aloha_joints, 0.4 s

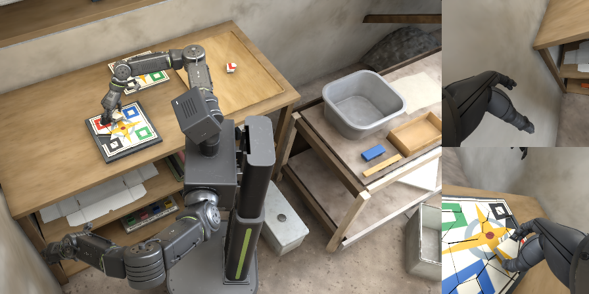R joints 44 88 -48 105 114 -60 -49, 437 -373 69, 0 0 -100, 53 85 0, 44, tips 13 10 104, 20 65 105, 6 68 105, -8 35 47, -18 35 43. L joints -32 134 16 116 79 -25 57, 519 268 111, 0 -1 -100, -98 18 0, 79, tips 13 7 104, 20 -85 106, 5 -85 105, -8 -34 55, -18 -33 50. Torso joints 635. Base. Camera 93 832 1492, -6 -59 -80, -100 1 6
[-0.565, 2.338, 0.273, 2.031, 1.379, -0.443, 0.991, 0.98, 0.013, 0.007, 0.104, 0.020, -0.085, 0.106, 0.005, -0.085, 0.105, -0.008, -0.034, 0.055, -0.018, -0.033, 0.050, 0.764, 1.532, -0.830, 1.832, 1.998, -1.051, -0.863, 0.55, 0.013, 0.010, 0.104, 0.020, 0.065, 0.105, 0.006, 0.068, 0.105, -0.008, 0.035, 0.047, -0.018, 0.035, 0.043, 0.635, 0.000, 0.000, 0.000]

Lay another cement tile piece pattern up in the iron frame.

[-0.560, 2.341, 0.268, 2.032, 1.384, -0.440, 0.989, 0.98, 0.013, 0.007, 0.104, 0.020, -0.084, 0.106, 0.005, -0.085, 0.105, -0.008, -0.034, 0.056, -0.018, -0.033, 0.049, 1.062, 1.184, -1.013, 1.631, 1.996, -1.436, -1.234, 0.37, 0.014, 0.026, 0.102, 0.020, 0.058, 0.104, 0.005, 0.059, 0.103, -0.008, 0.035, 0.047, -0.018, 0.034, 0.044, 0.634, 0.000, 0.000, 0.000]
